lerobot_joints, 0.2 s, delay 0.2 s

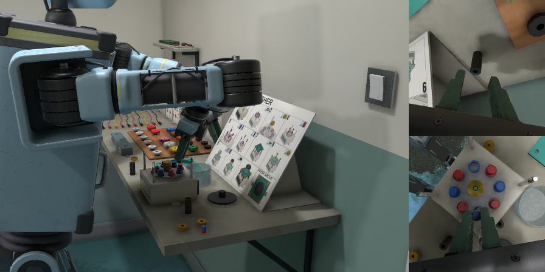R joints 104 15 -102 103 -72 66 -58, 328 37 129, -26 22 -94, 63 77 1, 12. L joints 102 53 -112 81 104 -47 -22, 571 335 76, 30 -28 -91, 70 72 1, 35. Torso joints 509. Base. Camera -45 -1129 529, 34 90 -27, 93 -36 1
{"right_j1.pos": 103.6, "right_j2.pos": 14.8, "right_j3.pos": -102.4, "right_j4.pos": 103.1, "right_j5.pos": -71.6, "right_j6.pos": 66.3, "right_j7.pos": -58.3, "right_grip.pos": 11, "left_j1.pos": 101.8, "left_j2.pos": 52.6, "left_j3.pos": -112.0, "left_j4.pos": 80.8, "left_j5.pos": 103.7, "left_j6.pos": -46.9, "left_j7.pos": -22.0, "left_grip.pos": 32, "t1.pos": 508.7, "forward.pos": 0.0, "left.pos": 0.0, "turn_left.pos": 0.0}

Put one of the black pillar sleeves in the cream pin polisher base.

{"right_j1.pos": 101.8, "right_j2.pos": 14.0, "right_j3.pos": -103.8, "right_j4.pos": 102.0, "right_j5.pos": -73.3, "right_j6.pos": 65.3, "right_j7.pos": -58.5, "right_grip.pos": 9, "left_j1.pos": 99.2, "left_j2.pos": 50.9, "left_j3.pos": -111.5, "left_j4.pos": 78.8, "left_j5.pos": 103.7, "left_j6.pos": -45.3, "left_j7.pos": -23.0, "left_grip.pos": 32, "t1.pos": 508.6, "forward.pos": -0.2, "left.pos": 0.1, "turn_left.pos": 0.0}
